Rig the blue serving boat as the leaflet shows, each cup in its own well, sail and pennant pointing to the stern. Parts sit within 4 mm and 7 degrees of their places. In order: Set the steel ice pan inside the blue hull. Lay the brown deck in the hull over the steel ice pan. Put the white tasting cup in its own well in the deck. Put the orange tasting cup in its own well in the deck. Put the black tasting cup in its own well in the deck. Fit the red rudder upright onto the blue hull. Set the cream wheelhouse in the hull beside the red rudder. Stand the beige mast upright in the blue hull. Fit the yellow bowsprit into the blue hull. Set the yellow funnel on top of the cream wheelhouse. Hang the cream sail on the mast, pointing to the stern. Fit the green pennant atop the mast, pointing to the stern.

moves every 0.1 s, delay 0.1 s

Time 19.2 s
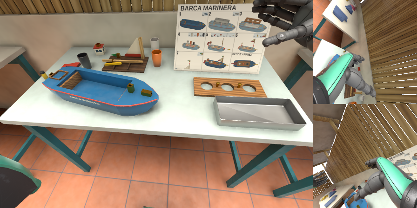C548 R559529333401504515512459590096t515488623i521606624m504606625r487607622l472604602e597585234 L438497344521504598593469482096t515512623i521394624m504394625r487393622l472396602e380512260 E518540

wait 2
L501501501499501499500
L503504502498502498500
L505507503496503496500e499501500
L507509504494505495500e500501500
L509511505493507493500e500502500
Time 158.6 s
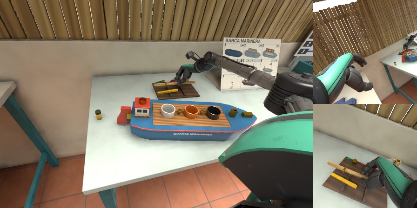C540 R540602417465593491476500597005t515536624i523557625m506557625r489542556l478541551e588545319 L375534221528574561508561421060t515491624i523416625m507416625r490460566l479461559e423541127 E461533

hold
hold
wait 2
Rt501510497i499495499r500501500
Rm500496498
Rt501509497
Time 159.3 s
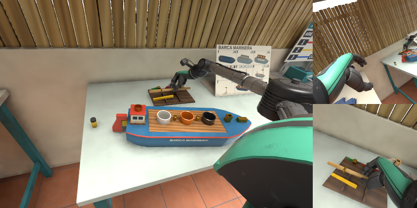C538 R537603418465593490474500597006t515536624i523557625m506557625r489543556l478541551e586546320 L375535219527574561509561421060t515491624i523416625m507416625r490460566l479461559e425541125 E460532

R500500500t501508497i499496498e500508498
Rt501507498m500497499e500512497
hold
Rt501509497m500496498e499510498
Rt501511497i500495499m500495498e498513498
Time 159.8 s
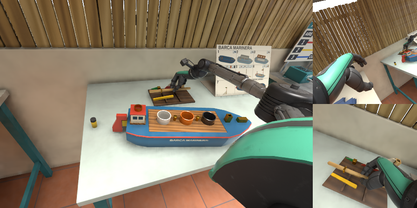C538 R537603418465593490474500597006t515536624i523557625m506557625r490543556l478541551e586549320 L375535219527574561509561421060t515491624i523416625m507416625r490460566l479461559e425541125 E460532

Re498514498
Ri499494498e497513498
Rt501509497e496514498
R502494498502498501500t501508497i499495498m500496498e501510496
R505485494504493503500t501507498i500496499e509502493
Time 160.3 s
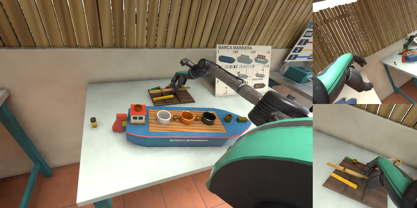C538 R537603418465593490474500597006t515536624i523557625m506557625r490543556l478541551e585556319 L375535219527574561509561421060t515491624i523416625m507416625r490460566l479461559e425541125 E460532

R509474490506489504500t501506498i500497499e516493491
R511467488508486505500t501508498e519487490
R512463487509484506500
R511463487509483506500
R510463487509483506500
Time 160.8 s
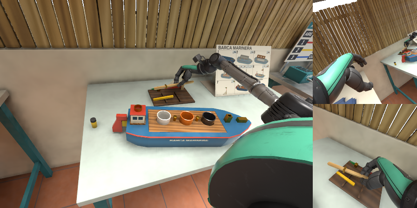C538 R540590413460592494456487589006t515536624i524557626m507557625r490543556l478541551e592552314 L375535219527574561509561421060t515491624i523416625m507416625r490460566l479461559e425541125 E460532

R511463487509484506500
R511463487509484507500
R511463487509483507500t500506498m499497499r500500501
R511464487509483506500
R511464487509484506500l500500501
